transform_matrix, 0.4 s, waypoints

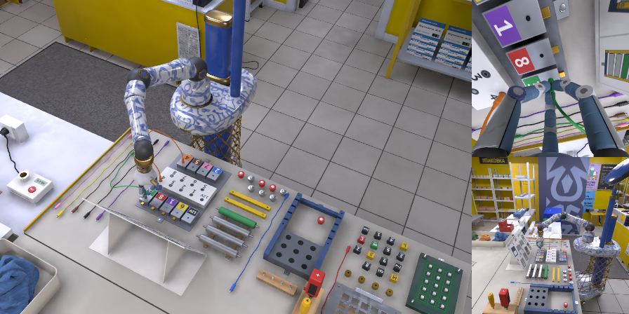R 630 99 902, 4 -5 -100, 67 -74 7, 6, tips 0 -9 146, 10 6 146, -10 6 146. Base. Camera 1536 928 2382, -62 -29 -72, -46 88 4
matrix: 0.739 0.673 0.040 0.630 0.674 -0.737 -0.054 0.099 -0.007 0.067 -0.998 0.902; gripper: 0.006; thumb: 0.000 -0.009 0.146; index: 0.010 0.006 0.146; middle: -0.010 0.006 0.146
base: 0.000 0.000 0.000

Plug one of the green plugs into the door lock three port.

matrix: 0.738 0.674 0.036 0.627 0.675 -0.736 -0.055 0.104 -0.011 0.065 -0.998 0.922; gripper: 0.010; thumb: 0.000 -0.011 0.146; index: 0.013 0.007 0.147; middle: -0.012 0.007 0.146
